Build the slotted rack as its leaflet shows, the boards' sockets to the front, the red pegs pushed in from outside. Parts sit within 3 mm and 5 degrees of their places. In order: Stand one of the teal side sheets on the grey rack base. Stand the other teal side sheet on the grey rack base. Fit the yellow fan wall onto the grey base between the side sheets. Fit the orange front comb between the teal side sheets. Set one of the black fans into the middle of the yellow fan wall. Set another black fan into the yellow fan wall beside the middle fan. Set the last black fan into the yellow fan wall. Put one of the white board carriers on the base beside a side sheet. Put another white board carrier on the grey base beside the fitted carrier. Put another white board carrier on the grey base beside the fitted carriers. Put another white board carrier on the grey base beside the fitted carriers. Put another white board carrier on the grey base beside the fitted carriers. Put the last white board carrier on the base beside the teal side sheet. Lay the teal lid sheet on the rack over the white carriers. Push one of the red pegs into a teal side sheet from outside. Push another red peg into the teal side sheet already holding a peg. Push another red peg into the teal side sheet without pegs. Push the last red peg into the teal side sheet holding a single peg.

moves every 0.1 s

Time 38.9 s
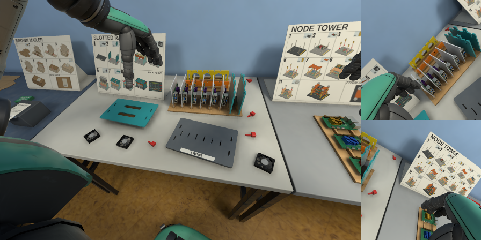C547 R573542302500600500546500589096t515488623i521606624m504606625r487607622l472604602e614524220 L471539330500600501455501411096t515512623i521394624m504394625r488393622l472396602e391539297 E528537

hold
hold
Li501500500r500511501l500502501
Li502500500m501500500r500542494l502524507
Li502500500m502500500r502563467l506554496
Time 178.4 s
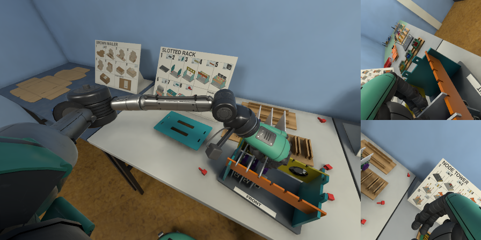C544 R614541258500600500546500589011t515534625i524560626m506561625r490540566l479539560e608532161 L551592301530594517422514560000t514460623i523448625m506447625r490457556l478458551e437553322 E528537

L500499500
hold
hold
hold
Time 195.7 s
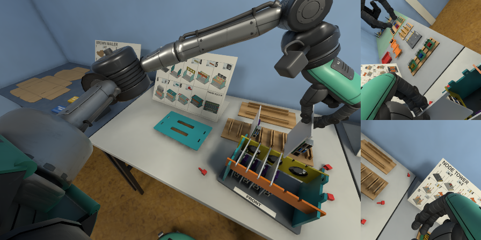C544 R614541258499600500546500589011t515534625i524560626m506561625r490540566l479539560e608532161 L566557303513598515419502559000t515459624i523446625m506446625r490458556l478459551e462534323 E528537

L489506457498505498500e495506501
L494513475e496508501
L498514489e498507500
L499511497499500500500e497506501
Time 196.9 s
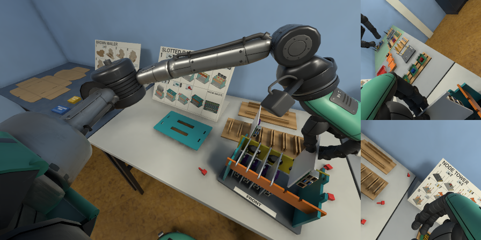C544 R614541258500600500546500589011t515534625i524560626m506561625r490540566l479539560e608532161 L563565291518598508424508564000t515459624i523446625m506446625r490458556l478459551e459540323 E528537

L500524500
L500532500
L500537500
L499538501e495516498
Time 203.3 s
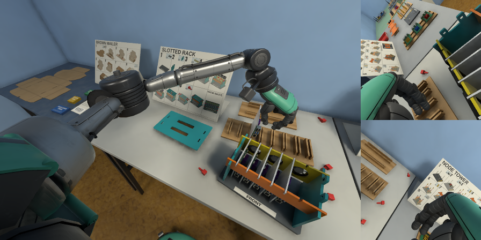C544 R614541258500600500546500589011t515534625i524560626m506561625r490540566l479539560e608532161 L565585333508598515414499551011t515466624i523440626m506440625r490459566l478461559e461546322 E528537

L504501548503494503500
L503500539503495503500
L502500527502497502500
L502500518502498501500
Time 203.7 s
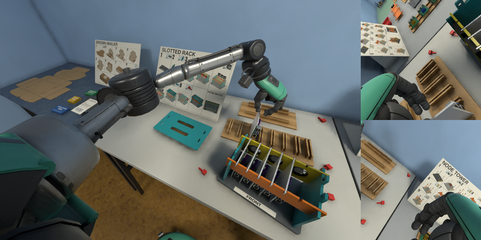C544 R614541258500600500546500589011t515534625i524560626m506561625r490540566l479539560e608532161 L566585347504598518412495546011t515466624i523440626m506440625r490459566l478461559e467544321 E528537

L501500510
hold
hold
hold
L499508500500499500500
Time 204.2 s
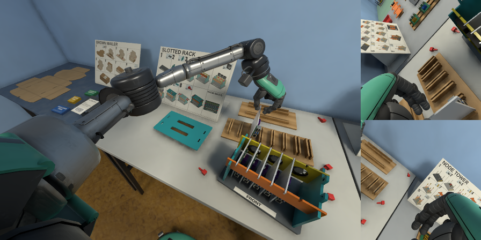C544 R614541258500600500546500589011t515534625i524560626m506561625r490540566l479539560e608532161 L566585350504598519411495546011t515466624i523440626m506440625r490459566l478461559e469544321 E528537

L499515500e498503500
L499518500
L500514501t500497500i501503500m500503500
L500511500t500495500i501505500m500505500
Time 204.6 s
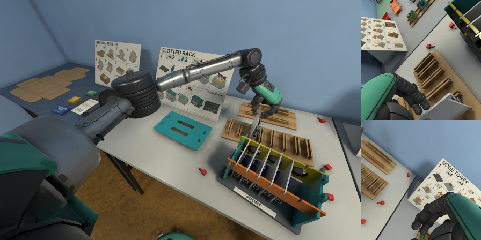C544 R614542258500600500546500589011t515534625i524560626m506561625r490540566l479539560e608532161 L566591350503598519411494545010t515466624i523441626m506440626r490459566l478461559e468546321 E528537

Lt500495500i500506500m500505500
L500501499t500495500i500506500m500506500
Lt500495500i500505500m500506500
Lt500497499i499503499m500501499
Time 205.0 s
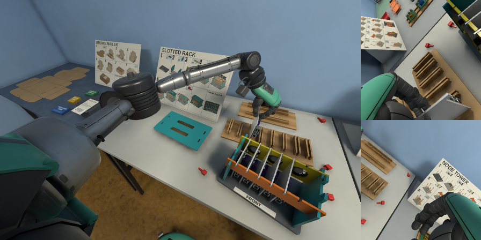C544 R614541258500600500546500589011t515534625i524560626m506561625r490540566l479539560e608532161 L566593350504598519411495545000t515462625i525447626m507447626r490459566l478461559e468546321 E528537

Lt501490496i498504497m499503497r500500498l501500499
Lt502484493i498506496m499505496r500500497l501500497
Lt502483493i498507496
Li498509496m500507497r500500497l501500497
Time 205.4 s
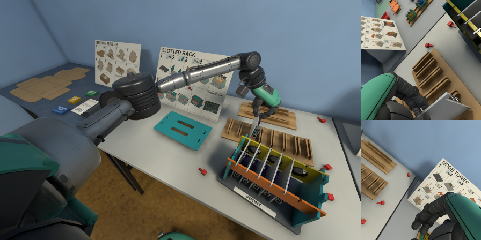C544 R614542258500600500546500589011t515534625i524560626m506561625r490540566l479539560e608532161 L566593350503598519411494545000t515460624i524447625m506446625r490459563l479461557e468547321 E528537

Lt502486495i498509497r500500497
L500497500l500499498
L500487500r500500497l500500498
L499472500501500500500
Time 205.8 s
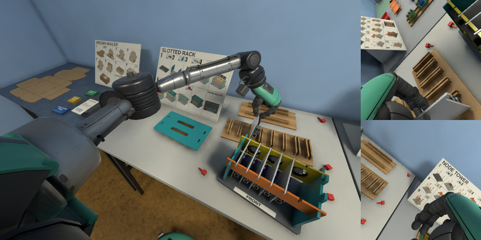C544 R614541258500600500546500589011t515534625i524560626m506561625r490540566l479539560e608532161 L566591350503598519411494545000t515460624i524447626m507447625r491460560l479460554e468546321 E528537

L499454497t502485494m499506497r500499497l500499498
L500442490500501500500
L501442473499503500500e497474502
L501452455499505499500r499499499l500499499e492479503
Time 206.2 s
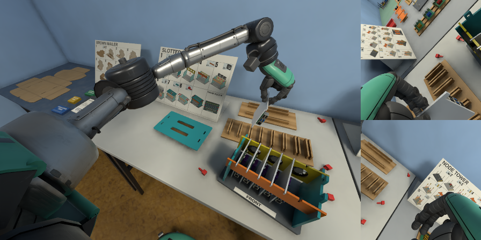C544 R614541258500600500546500589011t515534625i524560626m506561625r490540566l479539560e608532161 L566573347504598519411495545000t515460624i524447626m506447625r491459557l479460552e468537322 E528537

L501468441498506498500e489489503
L501480434498506497500e491496503
L502488430498507498500r500499499e495499501
L502491429498507498500e500499500
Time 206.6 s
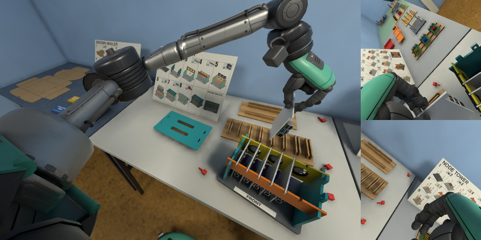C544 R614541258499600500546500589011t515534625i524560626m506561625r490540566l479539560e608532161 L567560319509598517416498554000t515460624i524447626m506447625r490458556l478459551e464534323 E528537

L502490430497507497500e504498499
L501493435497506497500e507498498
L501497445498505498500
L501503458498504498500
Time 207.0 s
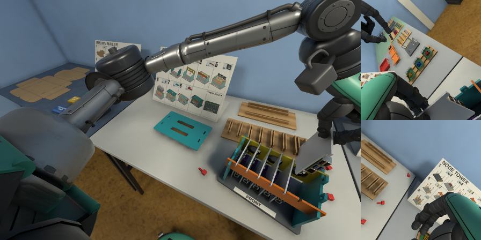C544 R614541258500600500546500589011t515534625i524560626m506561625r490540566l479539560e608532161 L568558293514598514421503561000t515460624i524447626m506447625r490457556l478459551e466533322 E528537

L500511474498503499500
L500514489
L500510498
hold
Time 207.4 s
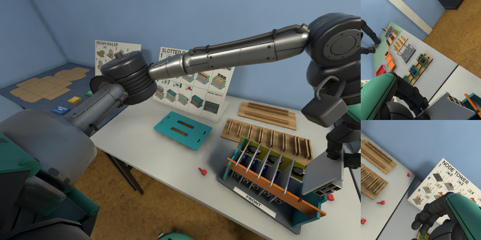C544 R614542258499600500546500589011t515534625i524560626m506561625r490540566l479539560e608532161 L569562286515598512422504563000t515460624i524447626m506447625r490457556l478459551e467536322 E528537

hold
hold
L500501500499500498500
L499504501498500496500
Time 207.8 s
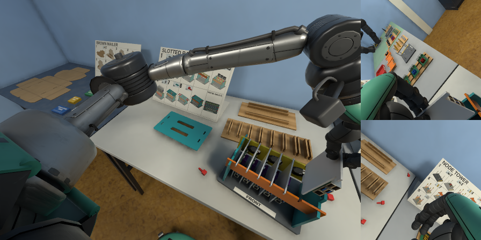C544 R614542258500600500546500589011t515534625i524560626m506561625r490540566l479539560e608532161 L569563286516598512422505563000t515460624i524447626m506447625r490457556l478459551e467536322 E528537

L499506502498500495500
L499508501498501496500
L500513500
L500520500
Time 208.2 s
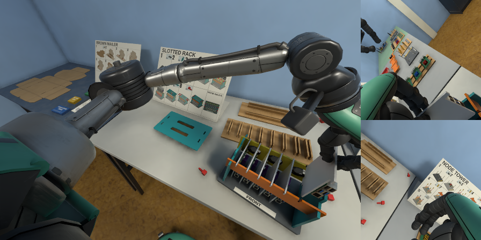C544 R614542258500600500546500589011t515534625i524560626m506561625r490540566l479539560e608532161 L569566287521597509423511563000t515460624i524447626m506447625r490457556l478459551e464541322 E528537

L500531500e495512500
L499539500e494515500
L499541501e495518499
L499538501e496518498
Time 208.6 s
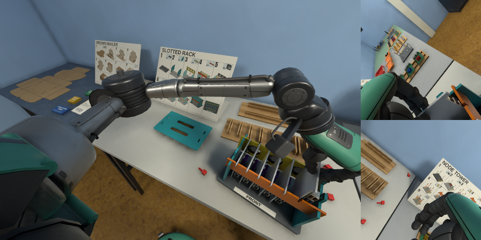C544 R614541258500600500546500589011t515534625i524560626m506561625r490540566l479539560e608532161 L569581287521597509423511563000t515460624i524447626m506447625r490457556l478459551e462547322 E528537

L500529500e497513498
L500520499
L500509500
hold
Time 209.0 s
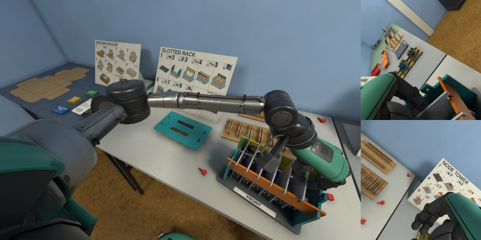C544 R614542258500600500546500589011t515534625i524560626m506561625r490540566l479539560e608532161 L569590287521597509423511563000t515460624i524447626m506446625r490457556l478459551e461551322 E528537

hold
hold
L500500499
L500500499500500499500
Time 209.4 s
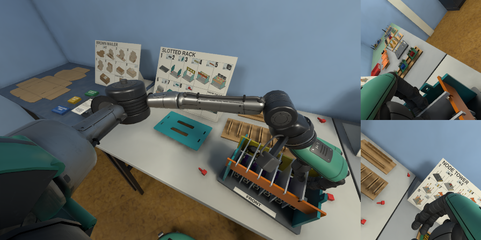C544 R614542258500600500546500589011t515534625i524560626m506561625r490540566l479539560e608532161 L569590287521597509423511563000t515460624i524447626m506446625r490457556l478459551e461551322 E528537

L500501498
hold
hold
hold
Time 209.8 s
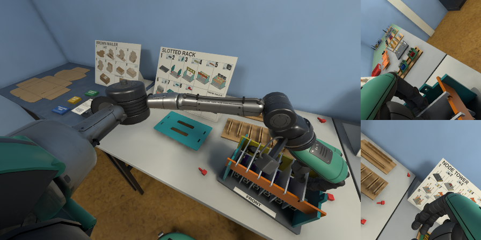C544 R614542258500600500546500589011t515534625i524560626m506561625r490540566l479539560e608532161 L569591287522597509423511563000t515460624i524447626m506446625r490457556l478459551e461551321 E528537

L500500500
L500502500
L500505500
L499506500
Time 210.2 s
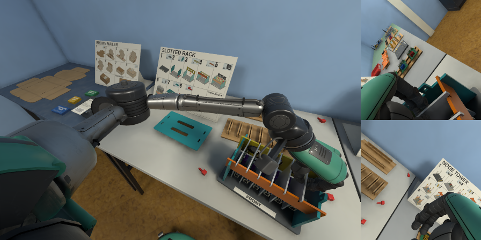C544 R614542258500600500546500589011t515534625i524560626m506561625r490540566l479539560e608532161 L569592287522597509423511563000t515460624i524447626m506447625r490457556l478459551e461552321 E528537

L499506500
L499507500
L500499500
hold
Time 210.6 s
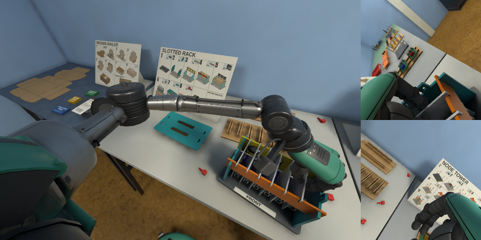C544 R614542258500600500546500589011t515534625i524560626m506561625r490540566l479539560e608532161 L569592287522597509423512563000t515460624i524447626m506446625r490457556l478459551e461552322 E528537

hold
hold
Lt501486495i498510496
hold
hold
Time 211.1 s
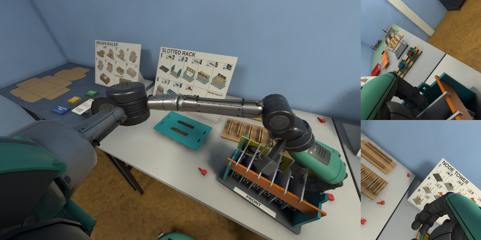C544 R614542258500600500546500589011t515534625i524560626m506561625r490540566l479539560e608532161 L569592287522597509423511563000t515460624i525447626m506447625r490457556l478459551e461552321 E528537

L500497500
L500495500
hold
L500498499
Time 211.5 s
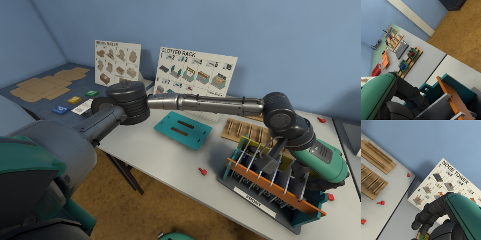C544 R614542258500600500546500589011t515534625i524560626m506561625r490540566l479539560e608532161 L569591287522597509423511563000t515460624i525448625m506446625r490457556l478459551e461552321 E528537

hold
hold
L499499500499498499500
L499499500499496499500
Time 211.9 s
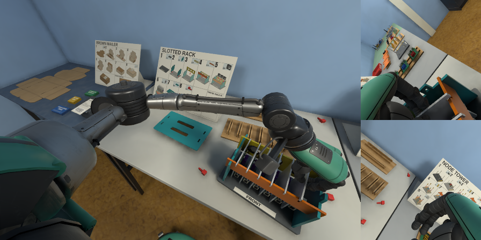C544 R614542258500600500546500589011t515534625i524560626m506561625r490540566l479539560e608532161 L569591287522597509422512562000t515460624i525448625m506446625r490457556l478459551e461552321 E528537

L499499500499496499500
L499499499500496499500
hold
Lt503485494
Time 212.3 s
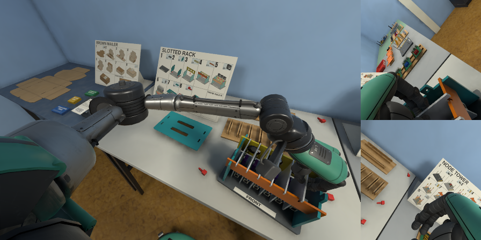C544 R614542258500600500546500589011t515534625i524560626m506561625r490540566l479539560e608532161 L569591286523597510420513558000t515460624i525448625m506446625r490457556l478459551e460552322 E528537

hold
hold
L500500501
L500500502
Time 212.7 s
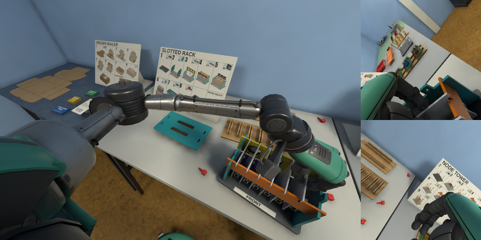C544 R614542258500600500546500589011t515534625i524560626m506561625r490540566l479539560e608532161 L569591287523597510420513558000t515460624i525448625m506446625r490457556l478459551e460552322 E528537

hold
hold
hold
L500500500
L500502500
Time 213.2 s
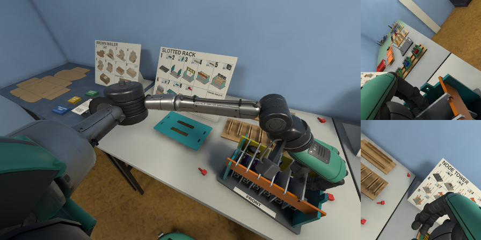C544 R614542258500600500546500589011t515534625i524560626m506561625r490540566l479539560e608532161 L569591287523597510420513558000t515460624i525448625m506446625r490457556l478459551e460552322 E528537

L500504500
L500505500
L500505500
L500506500
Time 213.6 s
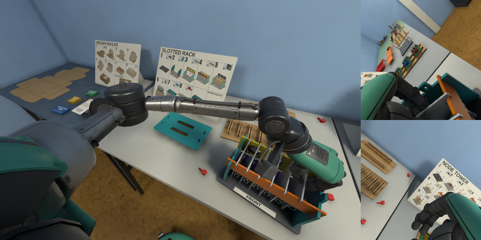C544 R614541258500600500546500589011t515534625i524560626m506561625r490540566l479539560e608532161 L569592287524597510420514558000t515460624i525448625m506446625r490457556l478459551e460553322 E528537

L500499500
hold
hold
hold
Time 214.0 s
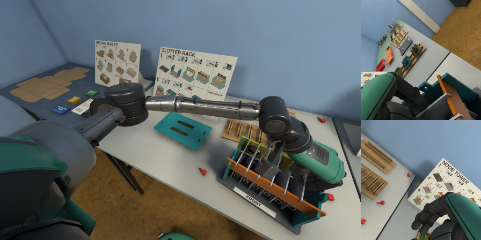C544 R614542258499600500546500589011t515534625i524560626m506561625r490540566l479539560e607532161 L569592287523597510420513558000t515460624i525448625m506446625r490457556l478459551e460553321 E528537

hold
hold
hold
L499502500
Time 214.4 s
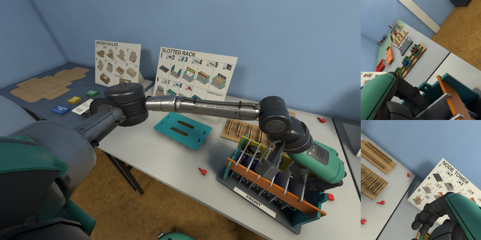C544 R614542258500600500546500589011t515534625i524560626m506561625r490540566l479539560e608532161 L569592287523597510420513558000t515460624i525448625m506446625r490457556l478459551e460553321 E528537

L499504500
L499505500
L500503500
hold
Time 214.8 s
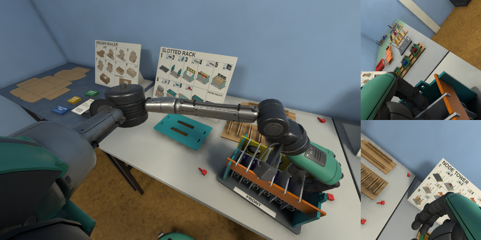C544 R614542258500600500546500589011t515534625i524560626m506561625r490540566l479539560e608532161 L569594287523597510420513558000t515460624i525448625m506446625r490457556l478459551e459554321 E528537

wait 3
Lt502491497i498506497m500504498
Lt500499500i500501500m500501500
Lt500501500i500499500m500499500
Lt500501500i500499500m500498500
Lt500502500i500498500m500498500
Lt500502500i500497500m500497500
Lt500504500i500496500m500496500
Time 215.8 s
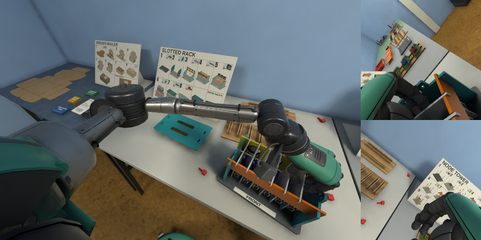C544 R614542258500600500546500589011t515534625i524560626m506561625r490540566l479539560e608532161 L569594287523597510420513558004t515463624i525445626m507443625r490457556l478459551e459554321 E528537

Lt500503500i500495500r500502502l500501502
Lt500502500
Lm500498500r500501502
Lr500500501l500500502
Lm500497501r500500501
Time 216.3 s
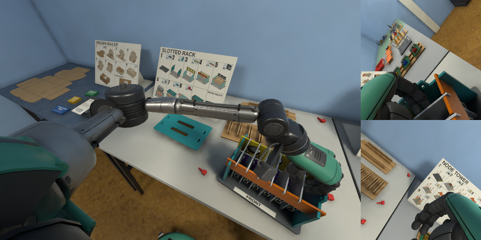C544 R614542258500600500546500589011t515534625i524560626m506561625r490540566l479539560e608532161 L569594287523597510420513558008t515464624i525440626m507441624r490459559l478460554e459554321 E528537

Lt500503501
Ll501500500
Lm500497501
L500497500
L500487500m500496501
L500479500
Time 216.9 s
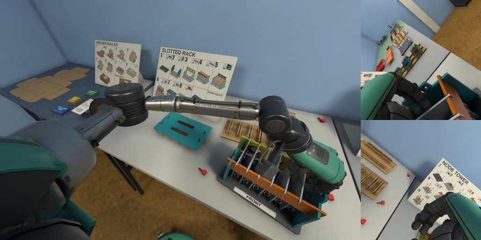C544 R614542258500600500546500589011t515534625i524560626m506561625r490540566l479539560e608532161 L569590287523597510420513558013t515467625i525440626m507438626r490459559l479460554e460553321 E528537

L500478500i499500500m500501500r500500502l500500502
L500485500l500501504
L500491500r500500502
Lr500500502l501501503
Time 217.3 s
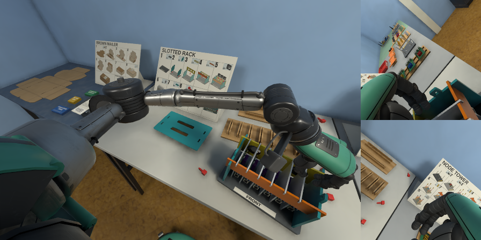C544 R614542258500600500546500589011t515534625i524560626m506561625r490540566l479539560e608532161 L569585287523597510420513558012t515467625i524440626m506439626r490459562l478461558e460550322 E528537

Lr500500502
Lr500500502
Lr500500502l500500501
Lr500500502
Lt500503501i500495501m500502498
Lt500515502i499482503m499512488
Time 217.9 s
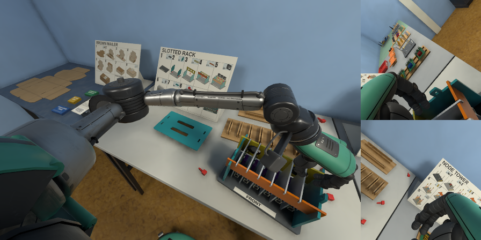C544 R614542258500600500546500589011t515534625i524560626m506561625r490540566l479539560e608532161 L569585287523597510420513558015t515469625i524437626m506441624r490459565l479461560e460550322 E528537

Lt500531501i496467501m499518470
Lt500538498i493464497m499514461r500500501
Lt500530496i493474495m501504464
hold
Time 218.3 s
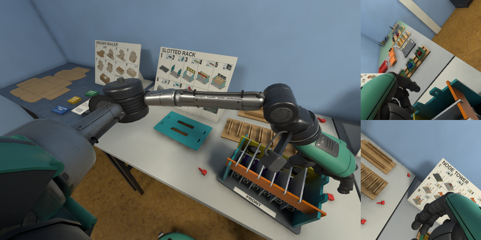C544 R614542258500600500546500589011t515534625i524560626m506561625r490540566l479539560e608532161 L569585287523597510420513558067t515509624i517397624m506458578r490459566l479461560e460550322 E528537

hold
Li499499500
hold
L498496501500499500500t500490502i499511502
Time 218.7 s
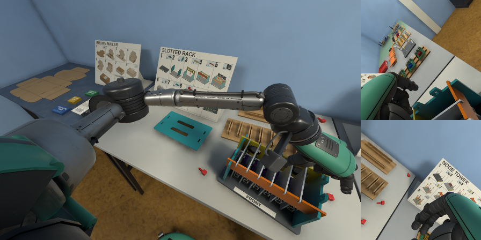C544 R614542258500600500546500589011t515534625i524560626m506561625r490540566l479539560e608532161 L569585287523597510420513558071t515512623i515395624m506457574r490459566l479461560e460550322 E528537

L495488505499497500500t500484502
L486482514499492501500t500484501i500511501
L471486527497483502500t500489500i500510500
L458492540496475502500t500490500i500510500e448490504
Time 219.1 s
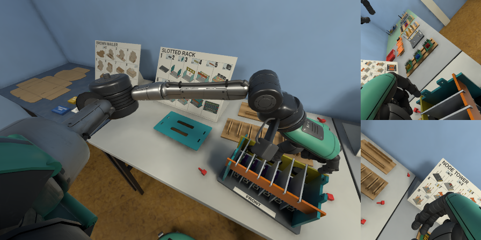C544 R614542258499600500546500589011t515534625i524560626m506561625r490540566l479539560e607532161 L563580293521597510413513548046t515494625i515410626m506457574r490459566l479461560e453548323 E528537

L451496546495471502500t500488500i500510500e440491500
L450496548495470502500t500488500i500511500e441492495
L450500548495469503500t500490500i500511500e445494491
L450503548495469503500t500501500i500502500
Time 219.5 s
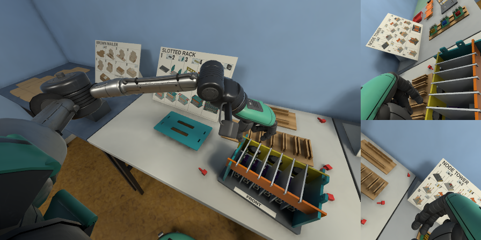C544 R614541258499600500546500589011t515534625i524560626m506561625r490540566l479539560e608532161 L540579314513599511401513501024t515480625i515425626m506457574r490459566l479461560e429544322 E528537

L450508548495470503500t501494499i501507499m500500499r500500499l500500499
L450512548495471503500t500498500i500504500m500499500r500501500l501500500
L451517548495471503500t500497499i500505499l501500500
L452520547495471503500t500501500i499500500m500500501
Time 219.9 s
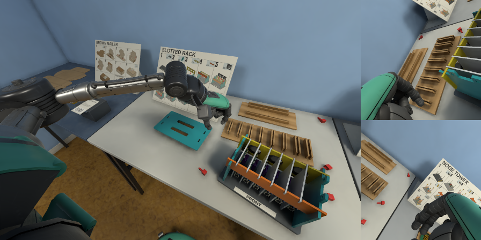C544 R614541258500600500546500589011t515534625i524560626m506561625r490540566l479539560e608532161 L519584334507600507409509460020t515478624i515429625m506456574r490460566l479461560e411544314 E528537

L453524546496471503500t499500500
L454526545496472503500t500500501e479497485
L455527543496473503500t500499500
L460525539497476502500i500501500
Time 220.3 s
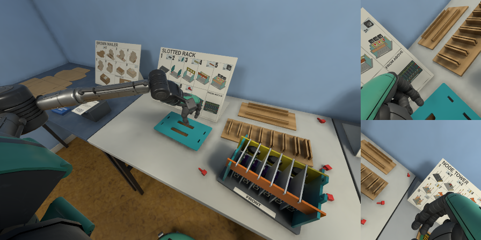C544 R614542258500600500546500589011t515534625i524560626m506561625r490540566l479539560e608532161 L500595352502600502431503428020t515478624i515428625m506457574r490460566l479461560e401543308 E528537

L468527530497481502500
L479525521498487501500
L489521511499493501500
L496515504
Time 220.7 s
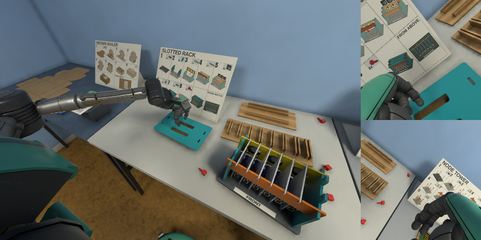C544 R614542258500600500546500589011t515534625i524560626m506561625r490540566l479539560e608532161 L492605359500600499444499417020t515477624i515429625m506457574r490460566l479461560e400545306 E528537

hold
L500502499
hold
hold
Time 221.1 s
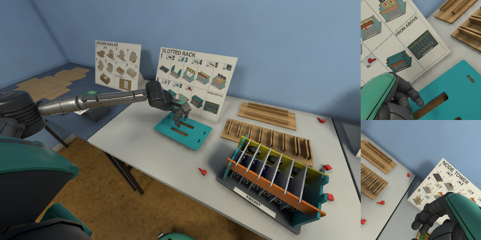C544 R614542258500600500546500589011t515534625i524560626m506561625r490540566l479539560e608532161 L492606359500600500444500417020t515477624i515429625m506457574r490460566l479461560e400546306 E528537

L499507501
L498514502501499500500
L497518502
L498517502
